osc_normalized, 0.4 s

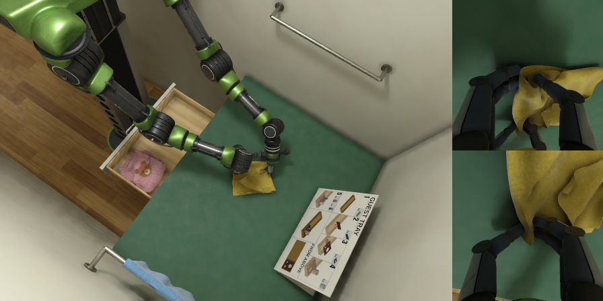R 621 -67 817, 12 -5 -99, 62 -78 11, 12, tips 0 -13 141, 12 16 144, -12 16 144. L 731 11 817, 5 -6 -100, 62 -78 8, 20, tips 0 18 144, 12 -19 146, -12 -19 146. Base. Camera 685 -501 2170, -10 33 -94, 85 51 9

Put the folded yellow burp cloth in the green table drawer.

[-0.008, 0.002, -0.001, -0.033, -0.023, -0.002, 1.00, 0.000, 0.023, 0.002, 0.000, -0.024, -0.006, 0.000, -0.026, -0.007, -0.010, 0.007, 0.002, -0.013, -0.015, 0.000, 1.00, 0.000, -0.054, -0.018, 0.000, 0.055, -0.016, 0.000, 0.057, -0.015, 0.000, 0.000, 0.000]
